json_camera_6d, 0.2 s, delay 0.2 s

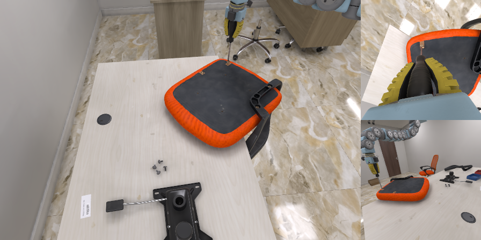R 253 -421 1106, 1 62 78, 79 47 -39, 18. Base. Camera 854, -2 -63 -78
{"arm": {"position": [0.253, -0.421, 1.106], "rotation": [0.607, -0.626, 0.490, 0.795, 0.467, -0.388], "gripper": 0.018}, "base": [0.000, 0.000, 0.000]}

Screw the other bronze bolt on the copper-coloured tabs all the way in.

{"arm": {"position": [0.254, -0.420, 1.104], "rotation": [0.607, -0.625, 0.490, 0.794, 0.467, -0.388], "gripper": 0.004}, "base": [0.000, 0.000, 0.000]}
